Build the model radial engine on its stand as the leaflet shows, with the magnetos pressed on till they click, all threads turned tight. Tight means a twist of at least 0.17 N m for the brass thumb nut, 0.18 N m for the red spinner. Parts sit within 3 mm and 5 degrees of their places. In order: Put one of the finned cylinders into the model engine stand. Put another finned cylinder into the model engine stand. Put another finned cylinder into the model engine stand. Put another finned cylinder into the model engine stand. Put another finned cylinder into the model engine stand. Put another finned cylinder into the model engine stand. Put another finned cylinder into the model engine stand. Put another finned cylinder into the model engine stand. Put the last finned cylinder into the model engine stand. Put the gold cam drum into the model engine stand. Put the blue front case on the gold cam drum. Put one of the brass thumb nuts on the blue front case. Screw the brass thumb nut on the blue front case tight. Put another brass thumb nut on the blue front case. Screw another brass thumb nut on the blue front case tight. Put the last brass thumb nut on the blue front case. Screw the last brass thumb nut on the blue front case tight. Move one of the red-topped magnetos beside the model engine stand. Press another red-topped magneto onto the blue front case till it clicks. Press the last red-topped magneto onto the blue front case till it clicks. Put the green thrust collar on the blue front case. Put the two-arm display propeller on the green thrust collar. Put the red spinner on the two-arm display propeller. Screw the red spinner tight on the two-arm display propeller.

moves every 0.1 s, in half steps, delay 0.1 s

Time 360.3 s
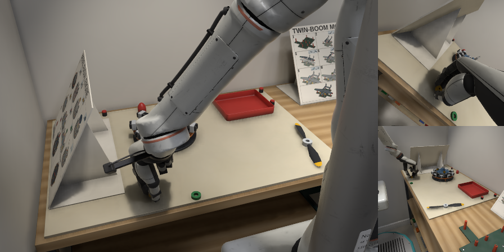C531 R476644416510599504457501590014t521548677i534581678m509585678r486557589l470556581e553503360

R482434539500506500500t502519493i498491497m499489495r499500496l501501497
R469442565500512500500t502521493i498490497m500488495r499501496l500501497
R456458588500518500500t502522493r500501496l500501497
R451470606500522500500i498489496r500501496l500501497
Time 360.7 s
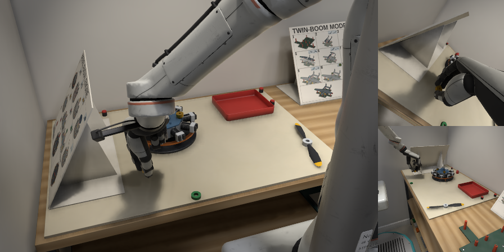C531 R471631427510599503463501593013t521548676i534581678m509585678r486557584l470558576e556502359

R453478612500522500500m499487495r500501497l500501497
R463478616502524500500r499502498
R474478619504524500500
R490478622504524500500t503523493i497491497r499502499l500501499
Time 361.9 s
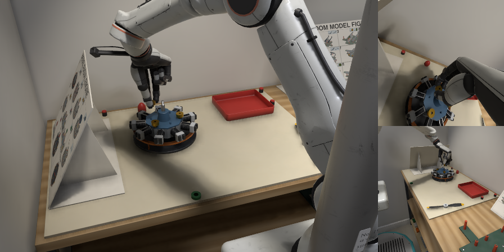C531 R468621497511599497511502599013t521548677i534581678m509584678r485560580l469560572e531520393

R507522516
R504516504
hold
R502500498
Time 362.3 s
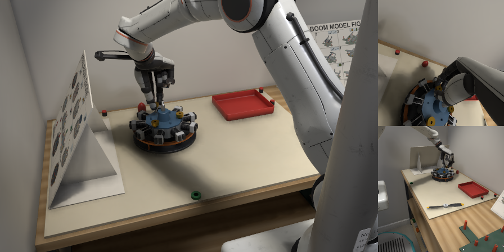C531 R469625501511599498513501599013t521548677i534581678m509584678r485560580l469560572e529523397

hold
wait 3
R504496498
R504496496500502500500
hold
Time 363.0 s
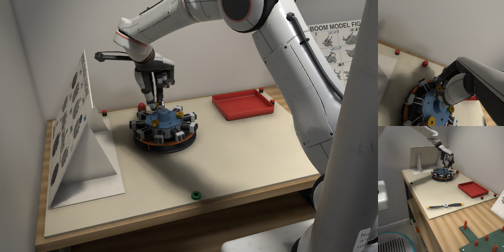C531 R469625500511599498513501599013t521548677i534581678m509584678r485560580l469560572e529523397

hold
R502498500
R502500500t502522493i498489496m499487494r500501499
R502502500
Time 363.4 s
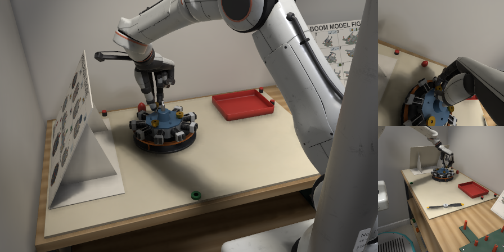C531 R470625500511599498514501599013t521548677i534581678m509584678r485560580l469560572e529523397

R502504498
R502506498
R502506498
R502506498
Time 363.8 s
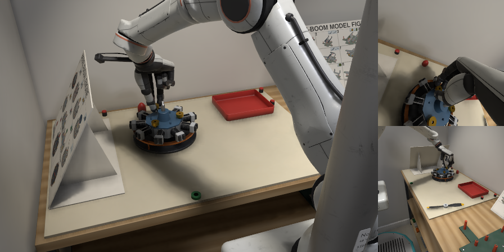C531 R469626500511599498514501599013t521548677i534581678m508584678r486561579l469560572e529524397

R502510498
R502512498
hold
R502502498500502500500
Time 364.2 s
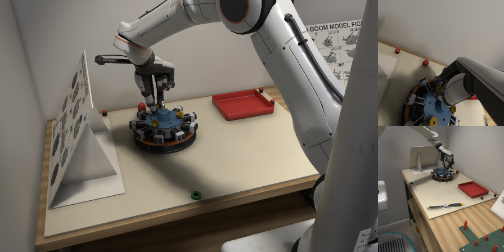C531 R469628500511599498514501599013t521548677i534581678m508584678r486561579l469560572e529524398

R502500498500516500500
R502500498500530500500
R500500498500536500500
R500500498498534500500
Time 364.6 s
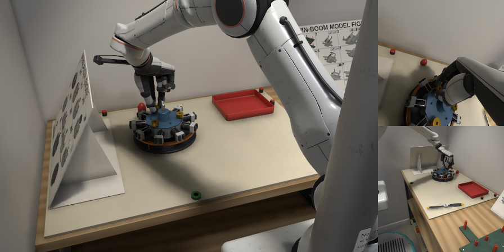C531 R470628501510599497525500597012t520549677i534581678m508584678r486561579l469560572e526526399

R500500498498520500500
hold
Rt505521493
hold
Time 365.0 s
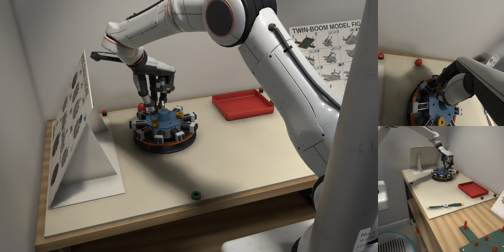C531 R469628501510599495540501592012t520549677i534581678m508584678r486561579l469560572e523530401

R502500496t504516495i498492497m500490495
Rt501506498i499497499m500496498
Rt499500500i500501500m500501500
Rt500499500i500501500m500501500
Rt500498500i500501500m500501500
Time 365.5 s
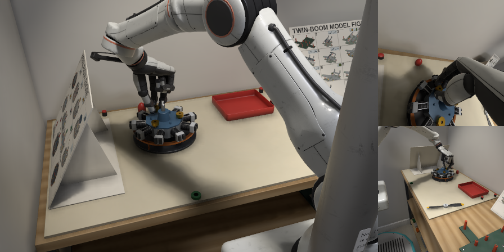C531 R469628501510599495540501592015t520548677i534583678m508586678r486561579l469560572e523530401

Rt500497500i500502500m500501500
Rt500495500i500507500m500505500r500499502l500499502
Rt501491500i500513499m500510499r500496505l500500504
Ri499512500m501511499r500497509l500498505
Rt501496500i499506500m501504500r500499506l502497508
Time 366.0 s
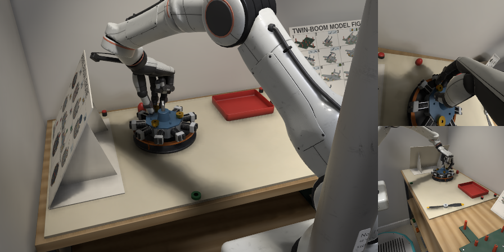C531 R469629500510599495540501592028t520542677i534590678m508592678r486559582l468559574e523530401

R504496500502502500500t501499500i500500501r500500504l501498505
R506494500504504506500m500497500r500500503
R508492500505506512500i500499500r500500503l500500502
R510490500505506512500r500500503
